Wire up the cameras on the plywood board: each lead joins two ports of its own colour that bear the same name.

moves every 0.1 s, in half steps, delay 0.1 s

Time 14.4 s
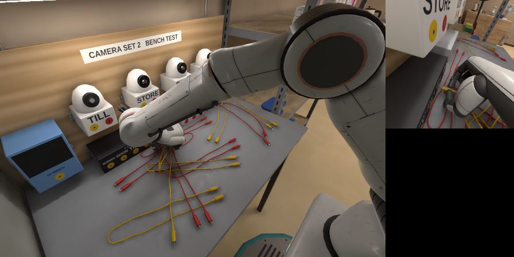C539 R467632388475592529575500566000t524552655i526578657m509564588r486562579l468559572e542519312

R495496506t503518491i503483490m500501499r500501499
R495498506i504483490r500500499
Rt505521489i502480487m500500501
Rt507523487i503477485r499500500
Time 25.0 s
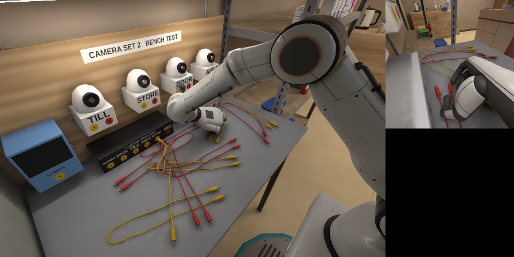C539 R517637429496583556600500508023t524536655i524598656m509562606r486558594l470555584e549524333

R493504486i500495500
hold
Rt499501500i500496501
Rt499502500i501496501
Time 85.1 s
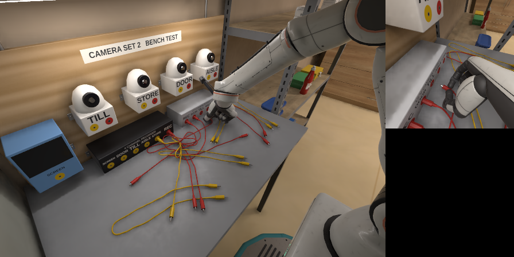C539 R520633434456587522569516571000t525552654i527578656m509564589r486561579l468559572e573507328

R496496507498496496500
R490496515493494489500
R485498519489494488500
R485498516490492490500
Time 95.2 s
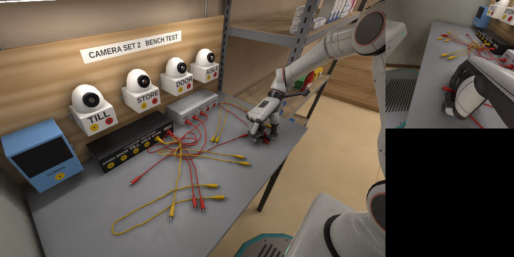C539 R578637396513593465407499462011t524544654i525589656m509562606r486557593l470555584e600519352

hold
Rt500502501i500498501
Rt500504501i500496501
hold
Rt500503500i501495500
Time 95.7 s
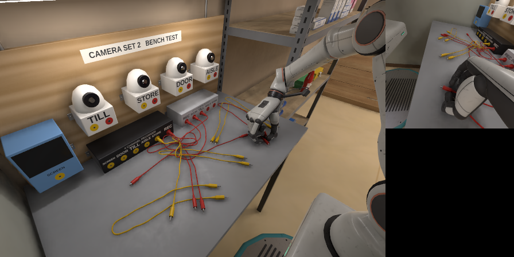C539 R578637396514593466407500463008t525546654i525588656m509562606r486557593l470555584e600519352

Rt499502500i500495500
Rt499502500i500495500
Rt499503501i500496501
Ri500496501
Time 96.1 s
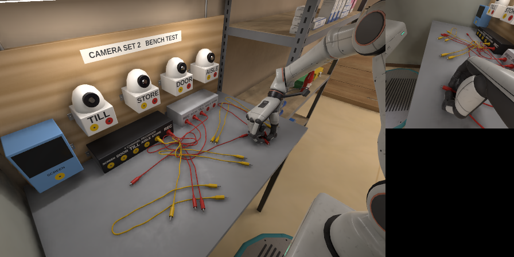C539 R578637396514593466407500463002t525549654i526582656m509562606r486557593l470555584e600519352

Rt499503500i500499500
Rt500503498i501496497m500500499
Rt501513493i503486492m500500496r500501497l500501497
Rt503522489i505478487m500499495r500500496l501500496
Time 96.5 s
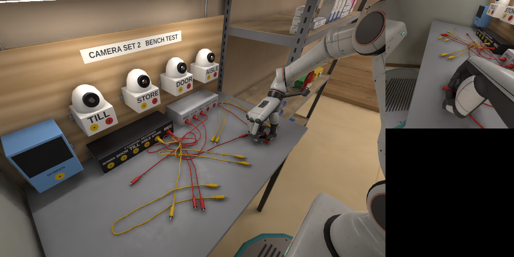C539 R578637396514593466407500463000t525551654i526580657m509562605r486557593l470555584e600519352

Rt503523488i505478486m500500495r500500496l501501496
Rt503525487i505478486m500500495r500500496l501501496
Rm500500496r500501496
Rm500500496r500501496l500501497
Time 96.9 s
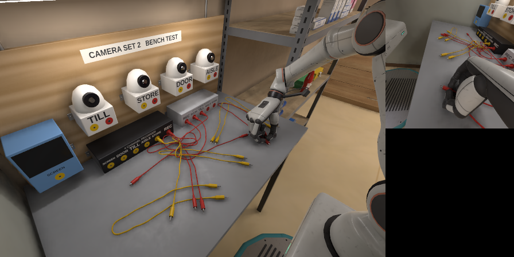C539 R578638396514593466407500463000t525552653i526578655m509562599r486557588l470557579e600519352

Ri505477486m500500496r500501496l500501497
R500500497m500500496r500501496l500501497
R500490497m500500496r499501496l500501497
R498478499504500501500
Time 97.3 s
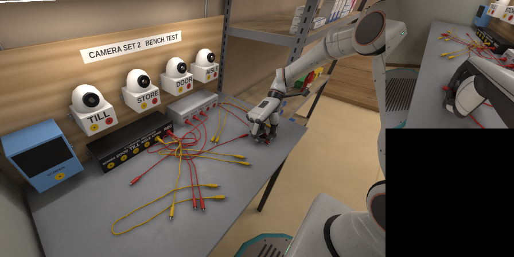C539 R578637396514593466407500463000t525552653i526578655m509562594r486558584l470558576e600519352

R496462502510508500500t503523487i505479486m500501497r499502498l500501498
R495454503513518500500t502519490i504482489m500501497r500502498l500501498
R493448505514526501500t502515493i503486492m500501497r500502497l500501497
R492448506516532503500m500502498r500502498l500501499
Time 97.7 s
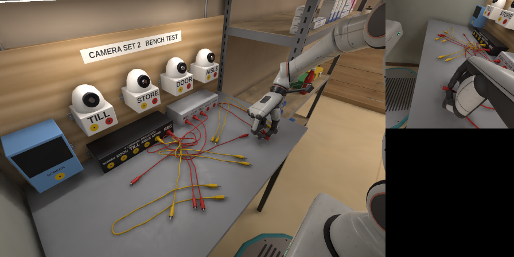C539 R577632397513594470406502466000t525552654i526578656m509563590r486559580l469559573e600513346

R492450506516534503500t502517491i503484491m500501500
R492454506516534503500t503520489i503482488r499501501l501499501
R492458509516532503500t503523488i502479487m500500501
R491458508515532504500t504525486i503477485m500500501
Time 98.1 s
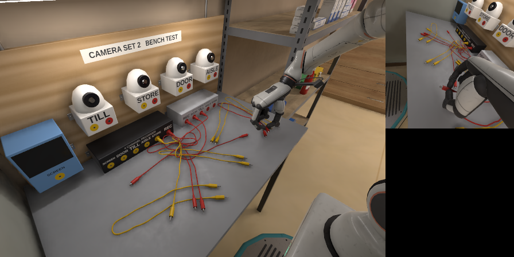C539 R575620399504598480400503494000t525552654i528578656m509564588r486561578l468560571e602503332

R491460508512534505500
R490462510512534505500
R490464510511534506500
R490466510511534506500
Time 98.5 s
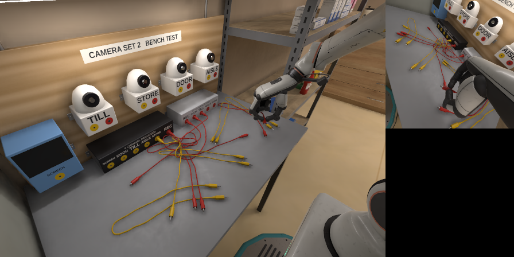C539 R572612402498599489402500520000t525552654i526578656m509564589r485561579l469559572e603497319

R488468511511536506500
R486468511509534508500
R484470513508534509500
R483474514507534511500
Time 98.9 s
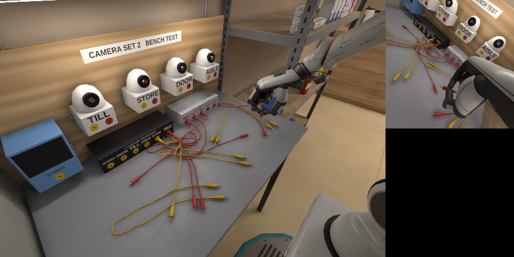C539 R569605405491599497411493545000t525552654i526578656m509564589r485561579l469559572e602494307

R479480519505534512500
R477484522504534511500
R477494522501534511500
R475502521498534512500
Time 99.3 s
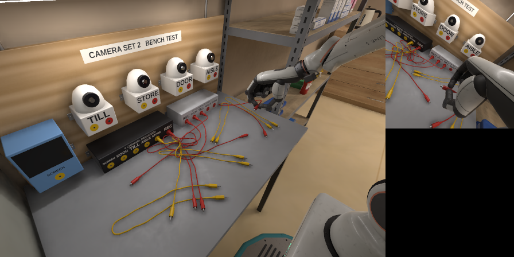C539 R564600410482598503426485566000t525552654i526578656m509564589r485561579l469559572e602493300

R475512521495534512500
R475516521493534512500
R478520521493534512500
R479522519493534512500
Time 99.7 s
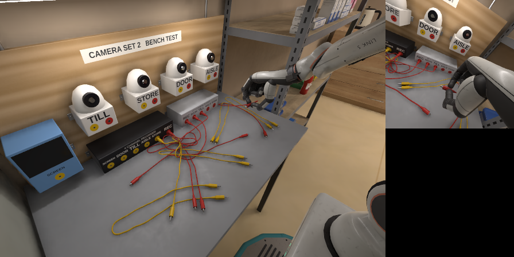C539 R559602415474597504448482583000t525552654i526578656m509564589r485561579l469559572e601493300

R479524516491532511500
R480524518491532511500
R480524518491534511500
R480526518491534508500
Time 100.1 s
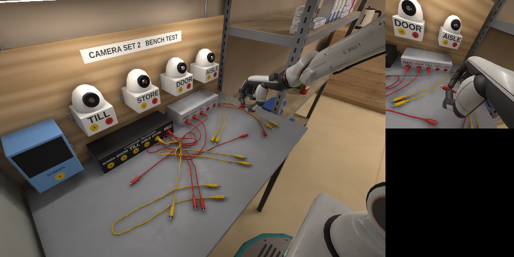C539 R554607420466594504472486595000t525552654i526578656m509564589r485561579l469559572e599493304

R479528516491534508500
R479526516491532508500
R479526516491534508500
R478526518491534508500
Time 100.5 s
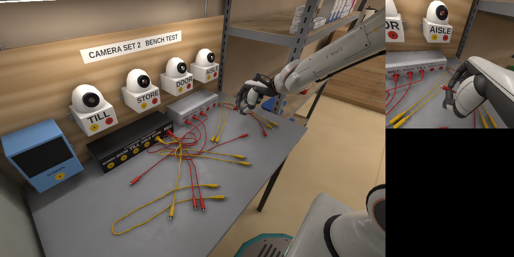C539 R550613424461592506498493600000t525552654i526578656m509564589r485561579l469559572e597494308

R476526519489534507500
R476526519491534505500
R475528521491534505500
R474526523492534506500
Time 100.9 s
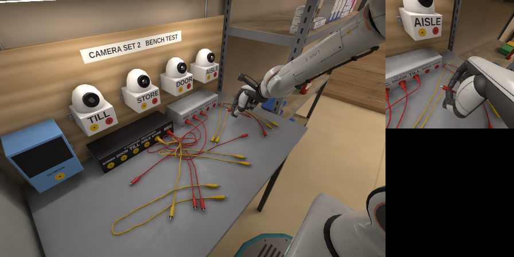C539 R545619428457590509521500598000t525552654i526578656m509564589r485561579l469559572e593496315

R474528523492534506500
R473528524493534505500
R469530529493534505500
R465530531493534505500
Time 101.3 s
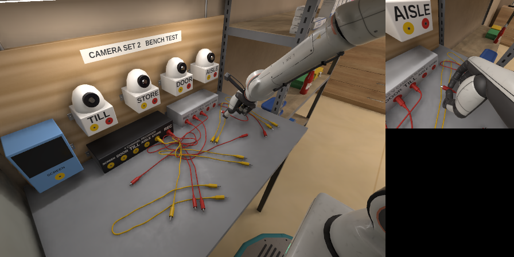C539 R539627434456588515549510587000t525552654i526578656m509564589r485561579l469559572e586500323

R458526535496530505500
R457520537499524504500
R474510525500514503500
R491502508
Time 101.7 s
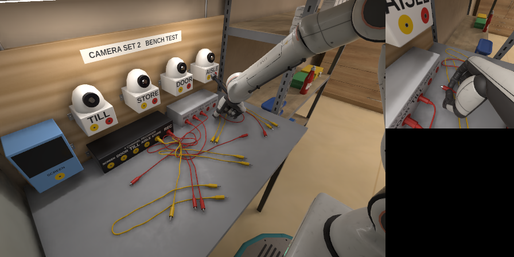C539 R530633442456587521567515573000t525552654i526578656m509564589r485561579l469559572e577507332

hold
Rt504521488i504481488r500500499
Rt503517491i503485491m500501498r500501498l500501499
Rt502513493i502489494m500501497l500501498
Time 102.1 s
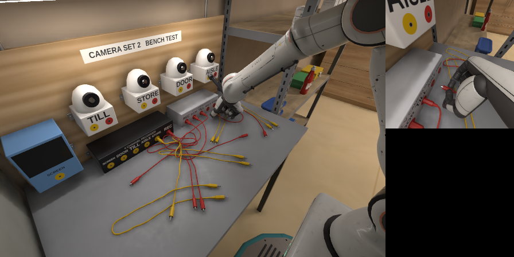C539 R529633443456587523568516572000t525552654i526578656m509564589r485561579l469559572e576508333

R503496500t502511494i502490495m500500499l500500499
Rr500500501l501499501
hold
Rm500500502
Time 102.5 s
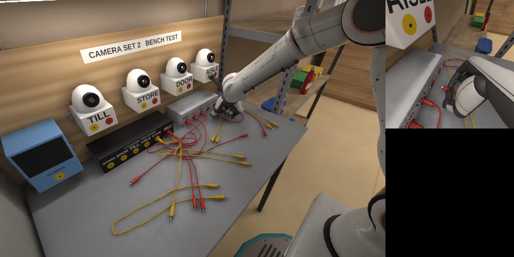C539 R529633443456587523568515572000t525552654i526578656m509565587r485562577l468560570e576508333

hold
hold
R495496506497502497500
R489494514494504492500
R485496516492506491500t502513494i502489494l501500501
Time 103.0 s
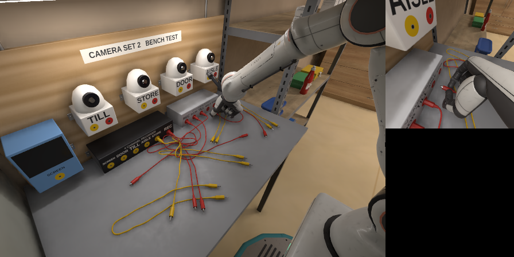C539 R528633445458588522569516571000t525552654i526578656m509565589r486562579l468560571e576509333

R484496513492504494500t503515492i503487492
R487496510495502496500t503518491i503484491
R491498508t503520489i503482489
R491498508
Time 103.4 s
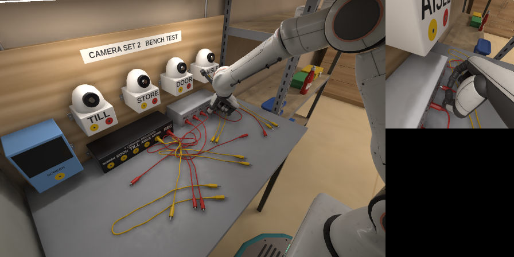C539 R525633447462591518572516568000t526552654i530578656m509565589r486562579l469560572e572512336

R492498506t502516492i499486492m500500498r500500498l500501499
Rt504514493i501488493m500500499r500500499
Rt505516492i503485492l501500500
Rt505519490i503483490m500500501
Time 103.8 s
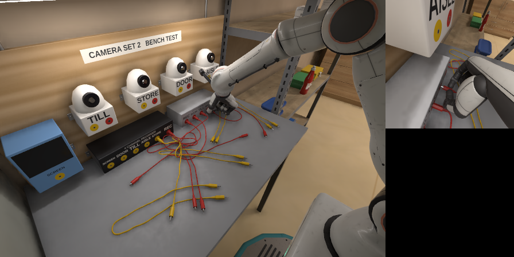C539 R524633448463591518572516568000t524552654i527578656m509565587r486562578l468560571e571513337

Rt505521489i503480488
Rt505524486i500478485
Rt506525485i501477484
Rt507525486i505477485
